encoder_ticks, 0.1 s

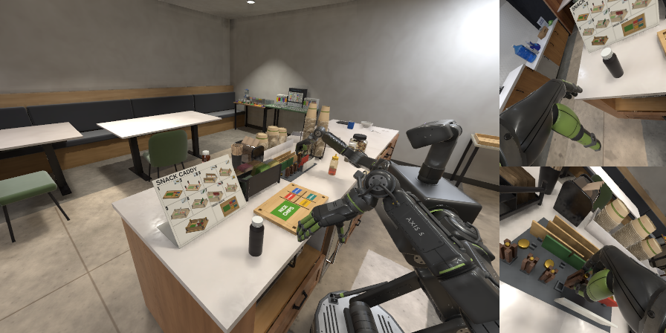R joints 24 75 9 75 58 -81 10, 434 -669 330, 0 0 -100, 87 -50 0, 8, tips 15 32 124, 15 64 125, 6 45 63, -10 41 57, -22 41 51. L joints 112 70 -76 120 86 -93 48, 419 287 453, 0 1 -100, -100 1 0, 96, tips 15 12 123, 21 -106 124, 4 -106 125, -13 -107 122, -28 -104 102. Torso joints 404. Base. Camera 554 786 888, 15 -89 -43, -98 -19 4
2326,2899,2150,2905,2713,1124,2161,8,15,32,124,15,64,125,6,45,63,-10,41,57,-22,41,51,3328,2844,1182,3411,3022,993,2599,96,15,12,123,21,-106,124,4,-106,125,-13,-107,122,-28,-104,102,404,0,0,2048

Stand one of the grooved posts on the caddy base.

2376,2930,2141,2932,2765,1068,2129,0,16,42,121,16,54,122,6,45,63,-10,43,56,-21,41,51,3328,2844,1182,3411,3022,993,2599,96,15,12,123,21,-106,124,4,-106,125,-13,-107,122,-28,-104,102,404,0,0,2048
